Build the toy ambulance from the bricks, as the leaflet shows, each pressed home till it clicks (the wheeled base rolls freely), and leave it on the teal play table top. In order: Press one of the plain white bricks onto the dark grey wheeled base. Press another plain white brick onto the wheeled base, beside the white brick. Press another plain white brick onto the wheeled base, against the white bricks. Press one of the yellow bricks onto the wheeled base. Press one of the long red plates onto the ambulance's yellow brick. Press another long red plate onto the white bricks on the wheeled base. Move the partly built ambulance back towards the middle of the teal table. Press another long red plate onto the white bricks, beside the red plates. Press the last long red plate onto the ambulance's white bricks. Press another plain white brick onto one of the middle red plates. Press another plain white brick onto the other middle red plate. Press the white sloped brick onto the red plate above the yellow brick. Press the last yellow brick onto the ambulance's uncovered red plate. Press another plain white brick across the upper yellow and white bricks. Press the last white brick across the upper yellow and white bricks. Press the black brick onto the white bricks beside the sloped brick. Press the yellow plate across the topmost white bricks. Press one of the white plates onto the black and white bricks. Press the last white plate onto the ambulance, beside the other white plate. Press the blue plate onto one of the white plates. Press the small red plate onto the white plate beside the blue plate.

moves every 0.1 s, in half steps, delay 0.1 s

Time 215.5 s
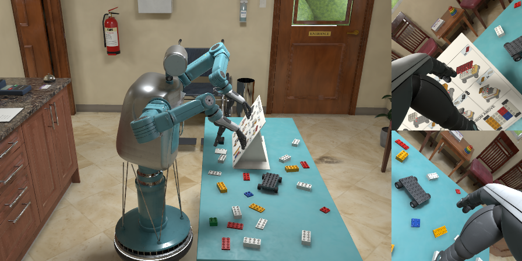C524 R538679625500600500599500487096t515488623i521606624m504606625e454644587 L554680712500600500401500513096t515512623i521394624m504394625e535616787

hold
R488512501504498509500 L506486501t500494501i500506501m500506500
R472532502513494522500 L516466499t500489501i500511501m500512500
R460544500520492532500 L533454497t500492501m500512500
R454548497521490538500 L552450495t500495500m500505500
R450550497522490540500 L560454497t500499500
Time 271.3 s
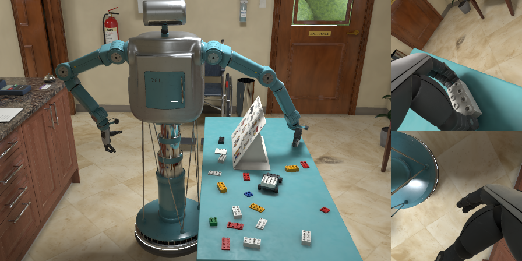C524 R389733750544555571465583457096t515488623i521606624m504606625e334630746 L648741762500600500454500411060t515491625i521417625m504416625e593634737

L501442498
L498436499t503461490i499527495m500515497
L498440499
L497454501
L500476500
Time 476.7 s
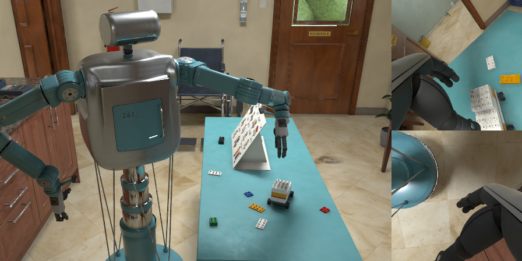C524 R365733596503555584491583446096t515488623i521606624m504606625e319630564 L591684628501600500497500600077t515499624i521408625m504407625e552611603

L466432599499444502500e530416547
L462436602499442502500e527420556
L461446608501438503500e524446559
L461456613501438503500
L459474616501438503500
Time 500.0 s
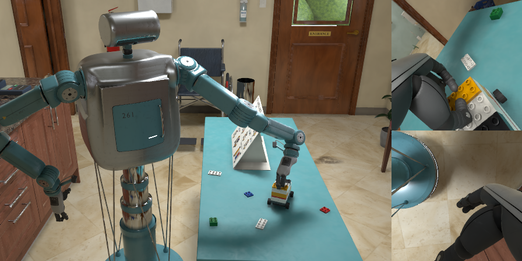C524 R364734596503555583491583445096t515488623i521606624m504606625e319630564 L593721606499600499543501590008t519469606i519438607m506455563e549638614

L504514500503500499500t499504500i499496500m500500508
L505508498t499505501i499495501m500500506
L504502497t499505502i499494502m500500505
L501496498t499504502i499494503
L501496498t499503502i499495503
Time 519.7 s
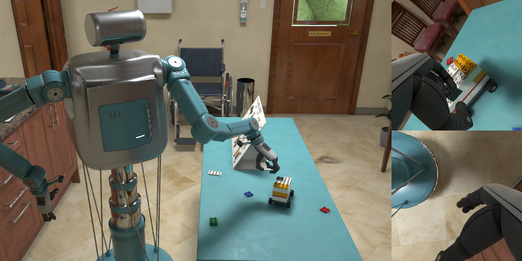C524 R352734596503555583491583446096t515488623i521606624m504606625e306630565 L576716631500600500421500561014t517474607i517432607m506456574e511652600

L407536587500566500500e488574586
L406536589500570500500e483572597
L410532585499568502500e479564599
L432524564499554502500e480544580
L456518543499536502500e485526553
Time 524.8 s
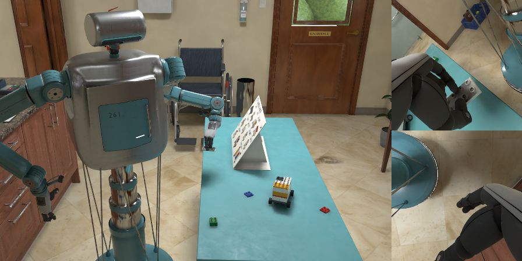C524 R351734596503555584491583446096t515488623i521606624m504606625e306630565 L520705674501600500526500596008t518469607i518438608m507455563e462642710

L585466433
L600494430
L602510431500494500500
L601516432500474500500
L599516433498454499500
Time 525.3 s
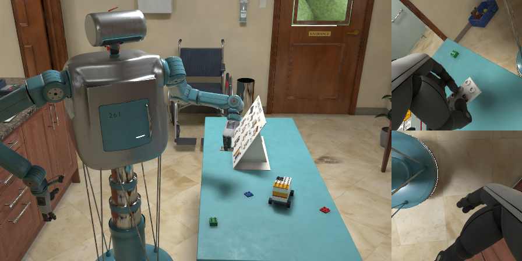C524 R352734596503555584491583446096t515488623i521606624m504606625e306630565 L544703656499600500519500598008t518469607i518438608m507455563e488650706

L594516438499438497500e535544453
L588514441501430498500e523544451
L581514447501428498500
L577514449499428497500
L574514450499428497500
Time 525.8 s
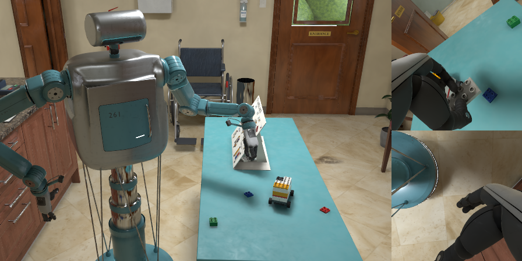C524 R352734596503555583491583446096t515488623i521606624m504606625e306630565 L565706642499600500466500594008t518469607i518438608m507455563e495658696

L575514448501428498500
L579514446501428498500e522546412
L582516445499430497500
L578522448501440498500
L568526454501452498500
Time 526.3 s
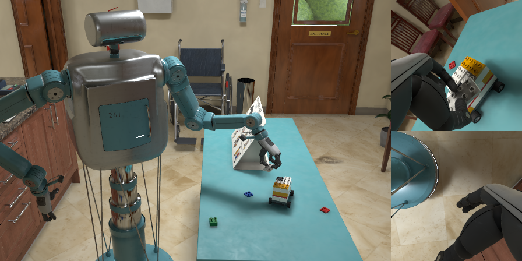C524 R352734596503555583491583446096t515488623i521606624m504606625e306630565 L586710628500600499417500555008t518469607i518438608m507455563e502669676

L545532469501470498500
L522534484501484498500
L507524495
L501510498
hold
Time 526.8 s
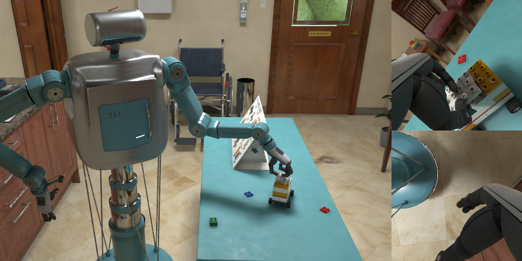C524 R352734596503555583491583446096t515488623i521606624m504606625e306630565 L595717622500600500407500538008t518469607i518438608m507455563e507671662

hold
L499504502501504498500t500492496i502510495
L498510504500506500500
L499512502500504500500
L502510501500502500500
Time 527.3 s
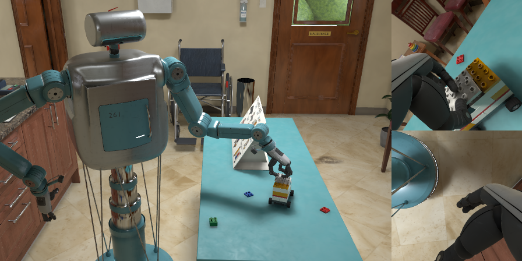C524 R352734596503555583491583445096t515488623i521606624m504606625e306630565 L595718622501600500409501541008t518469607i518438608m507455563e507671662

hold
hold
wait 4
L500502500
hold
L501504498
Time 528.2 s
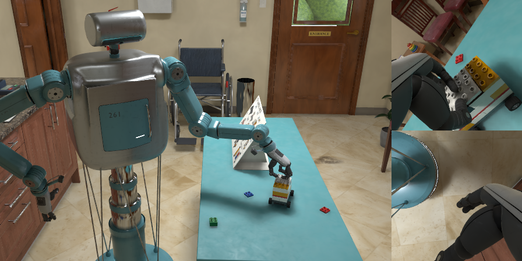C524 R352734596503555583491583446096t515488623i521606624m504606625e306630565 L595719622501600500409500541008t518469607i518438608m507455563e507671662

L502504496
L501504498
L500508500
L499514502
L499520502
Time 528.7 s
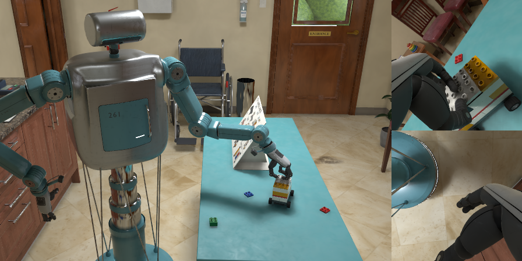C524 R351734596503555583491583445096t515488623i521606624m504606625e306630565 L595720622501600500409501541008t518469607i518438608m507455563e507671662

L499528502
L501536503
L499542502
L498540504
hold
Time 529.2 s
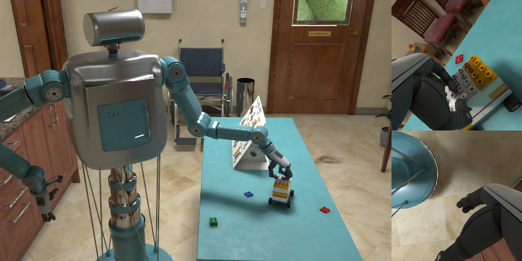C524 R351734596503555583491583445096t515488623i521606624m504606625e306630565 L595721622503600499409503541008t518470606i518438607m507455563e507671662

hold
hold
L498522499t500494498i501506498
L498506499t500499500i500501500
L498500499503498504500t500501500i500499500
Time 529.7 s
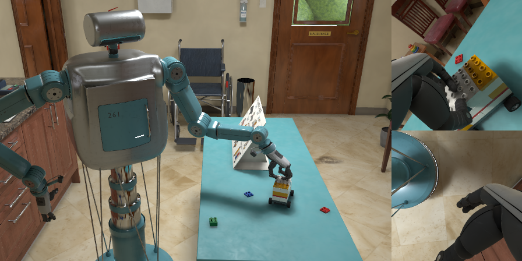C524 R351734596503555583491583446096t515488623i521606624m504606625e306630565 L595721622502600499409502541008t518470606i518438607m507455563e507671662

L497496501t500502500
L497490501
L498488499
L500492500i500499500m500500502
Lm500501506
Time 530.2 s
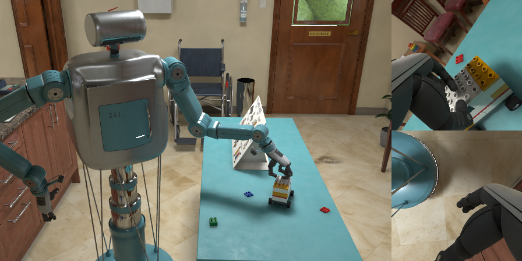C524 R352734596503555583491583445096t515488623i521606624m504606625e306630565 L594719622501600500408501540011t518472606i518437607m507455563e507671662

Lt499500500i499498501m500500506
Lm500500506
L500500500t499497500i500502501m500500506
L501498498t500495500i501505500
L499494497
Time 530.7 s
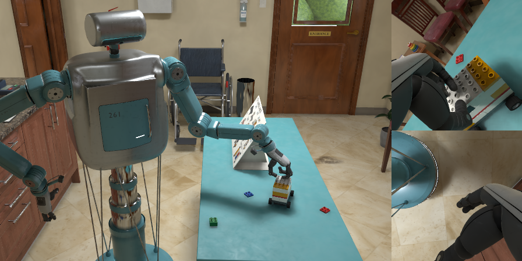C524 R352734596503555583491583446096t515488623i521606624m504606625e306630565 L594719622501600500408501540009t517470606i518436608m507456573e507671662

L500496496t500497500i500505500
L500502496t500498500i500503500
L499508497t500498500
L498514499t500498500
L500520500t500500499i500502499
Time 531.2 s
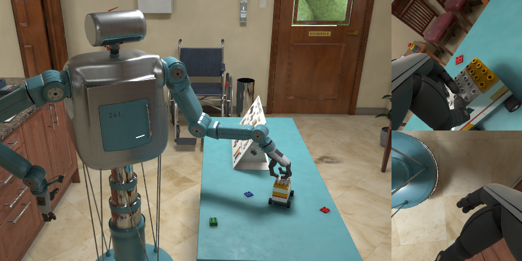C524 R352734596503555583491583446096t515488623i521606624m504606625e306630565 L594719621501600500408501540001t518465606i518442608m507456574e507671662

L500524500t501498498i501505498m500500498
L497532501t501495497i501507498m500500497
L495538502t501494498m500500497
L494536504i500503500m500500497
L493530505t500499502i500500502m500500497
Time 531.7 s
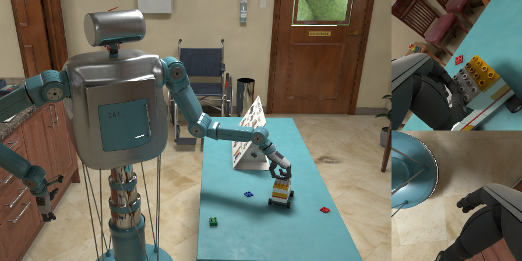C524 R351734596503555584491583446096t515488623i521606624m504606625e306630565 L595721621503600499408503540000t518461602i520448604m507456571e507671661

L494516504t500500502i500499502m500500497
L494500504t500501503i500498503m500500497
L494488504t499503503i499498503m500500497
L495482502i499498502
L498484499t499502502i499496502m499500506
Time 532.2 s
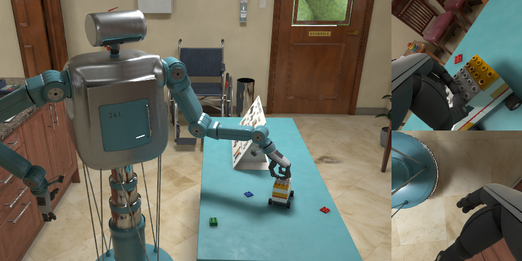C524 R352734596503555583491583445096t515488623i521606624m504606625e306630565 L594719621501600500408501540000t518462605i519446607m507456566e507671662

Lm499501508
L502498501t500501501m500500506
hold
Lm500500502
hold
L492492503500504500500t500505500i499495500m500500501
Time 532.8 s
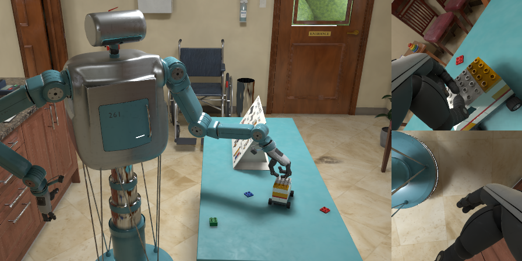C524 R352734596503555583491583446096t515488623i521606624m504606625e306630565 L594718621501600500408501540000t517464606i518442608m506457573e507671662

L477476506500508500500t500510501i499490499
L451470513500518500500
L420480520500530500500
L402500526499542502500t500502499
L399522527499548502500e438486574
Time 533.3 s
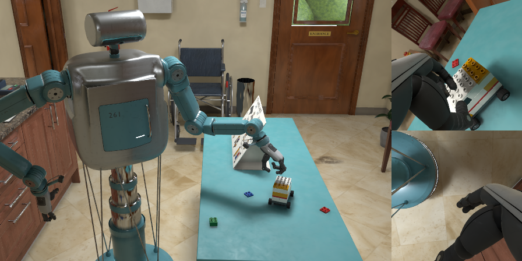C524 R352734596503555584491583446096t515488623i521606624m504606625e306630565 L584713624501600500414501552013t517473607i518433607m506457574e500671671

L412548523499550502500e451482561
L434576516499548502500e476482544
L458588512499542502500e501486525
L479584507500532500500
L492570503500520500500
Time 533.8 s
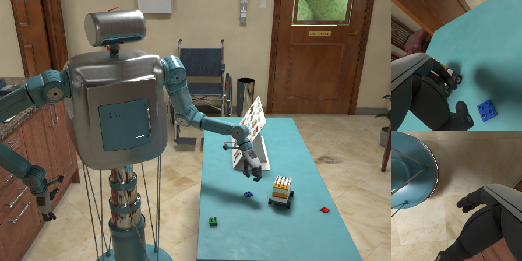C524 R352734596503555583491583446096t515488623i521606624m504606625e306630565 L564729630501600500446501584014t517474606i517432607m506457574e492667685

L497556501500510500500
L499536502500504500500
hold
L500502500
hold
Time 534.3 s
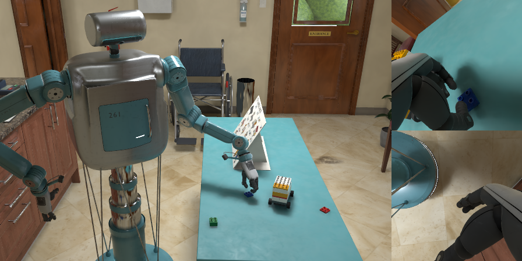C524 R352734596503555583491583446096t515488623i521606624m504606625e306630565 L563740630501600500452501588014t517474606i517432607m506457574e494667683

hold
L500508500
L500516500
L500522500
L500524500t500497500i500502500
L500518500t500495500i500504500
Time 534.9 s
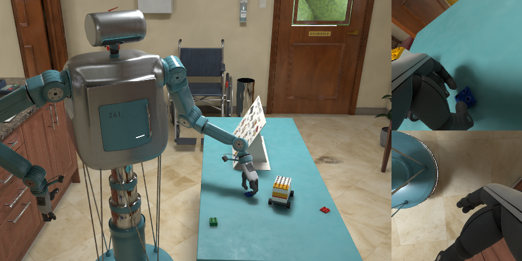C524 R352734596503555583491583446096t515488623i521606624m504606625e306630565 L563742630501600500452501588014t517474606i517432607m506457574e494668682

L501510498i500504500
L500506500i500504500
Lt500503500i501504501
Lt500503500i500500501
Lt500498499i500502499m500500499
L497502501t500494498i500504498m500500497
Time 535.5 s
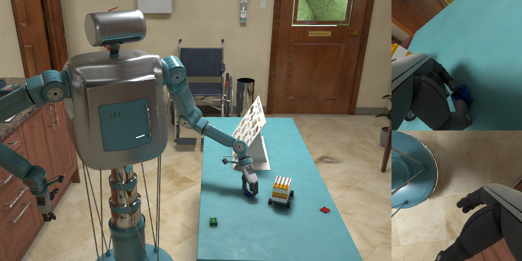C524 R352734596503555584491583446096t515488623i521606624m504606625e306630565 L563745629501600499452501588010t517472606i518438608m506457574e495668681

L499480502t501492497i501506497
L500450500500498500500m500500497
L505418498500490500500t501495498i501505498m500500497
L510396498500478500500t500497499i501504499m500500497e478494518
L525386495500466500500t500496498i501505498m500500497e486502502
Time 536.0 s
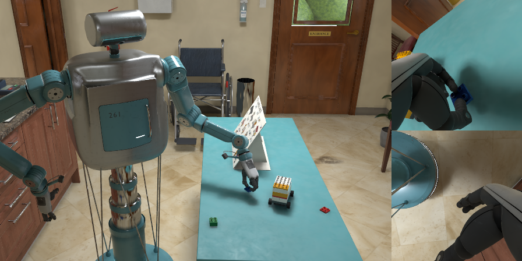C524 R352734596503555583491583446096t515488623i521606624m504606625e306630565 L564732629501600500448501585007t518469606i518438607m507457570e492667685

L542388492500460500500t500495498i501506498m500500497e505508485
L567406487500456500500t500494497i501507497m500500497
L592432482499454502500t500493497m500500497
L609462479499454502500i501508496m500500497
L616488478500456500500m500499498
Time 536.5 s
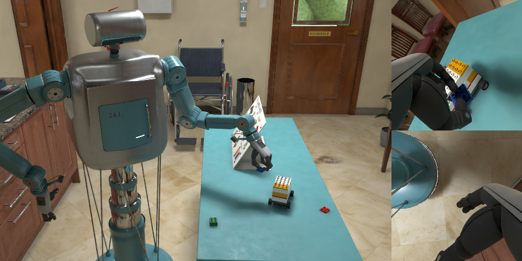C524 R352734596503555583491583446096t515488623i521606624m504606625e306630565 L580708626500600499419501559007t518469607i518438608m507457565e502669675

L605512479503464499500t500492496
L588528482501474498500m500499499
L556540486501484498500t501491496i502509496
L528544494501492498500
L508534497t500491496
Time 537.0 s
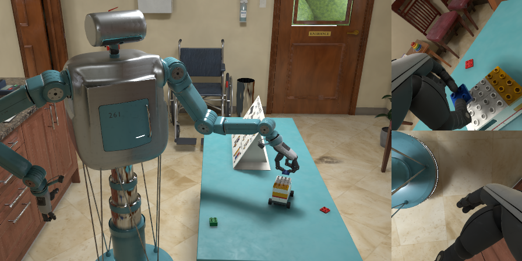C524 R352734596503555584491583446096t515488623i521606624m504606625e306630565 L603714622500600500407500537008t518469607i518438608m507455563e515667660

hold
L498506499t500494497i501507497
Lt500496498i501505498
hold
hold
